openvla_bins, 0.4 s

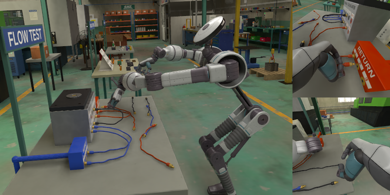R -30 -189 2322, -14 96 -26, -94 -5 33, 10, tips 24 37 133, 26 80 135, 9 54 93. L -289 78 2099, -58 79 19, -22 -38 90, 0, tips 25 -45 134, 28 -65 136, 9 -56 79. Base. Camera 667, -5 -96 -28

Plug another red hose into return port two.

128 128 128 128 128 128 22 128 128 128 128 128 128 128 128 128 125 132 131 130 131 117 0 128 128 128 128 128 128 128 128 128 128 128 128
